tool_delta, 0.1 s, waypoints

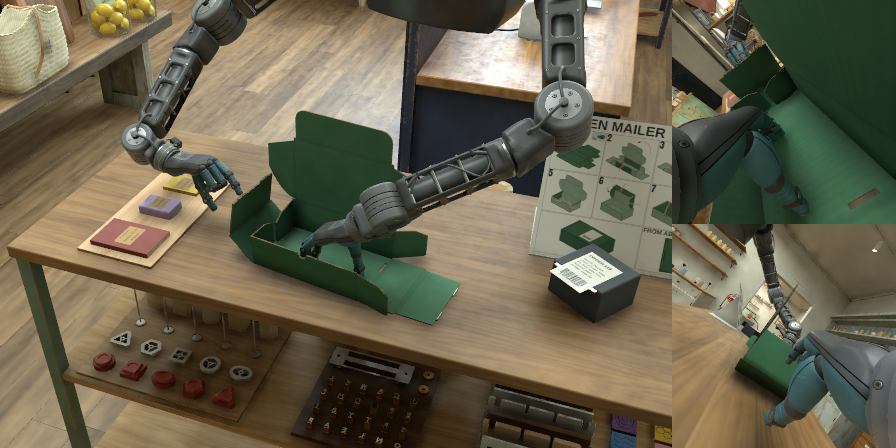R -232 858 1342, 56 76 -33, 66 -65 -36, 53, tips 15 1 124, 15 95 125, 6 44 75, -10 40 66. L 7 921 1186, -2 100 3, 85 4 -52, 96, tips 15 12 123, 21 -101 126, 4 -98 124, -13 -102 122. Base. Camera 1776, 1 57 82, 100 -1 0

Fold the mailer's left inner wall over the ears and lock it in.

R501517512500500500485t500512500i500487500m500500500r500501500 L505504513500501500496t500496501i500501500m499498501r500501500 B500500500
